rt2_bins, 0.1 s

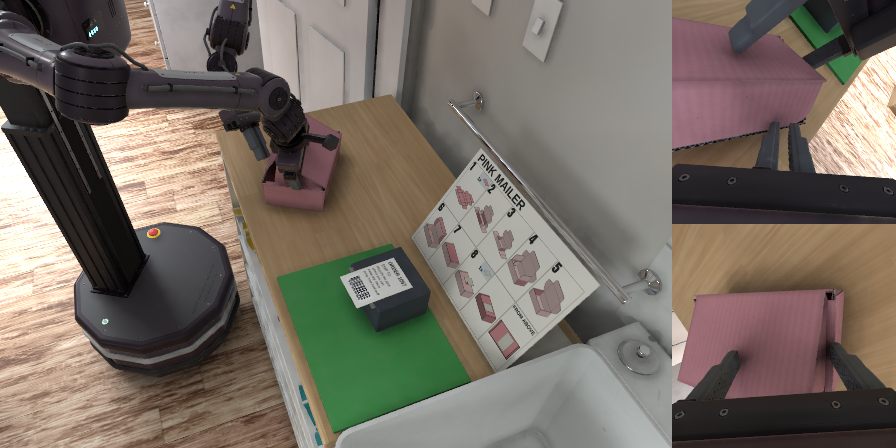R 549 -61 102, 1 44 -90, 1 -90 -44, 98. L 455 -42 100, 52 -53 -67, -33 -85 42, 9. Base. Camera 784 -930 885, -12 66 -74, 98 17 0

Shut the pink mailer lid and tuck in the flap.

0 128 128 128 127 128 127 23 131 128 128 128 128 128 232 128 128 128
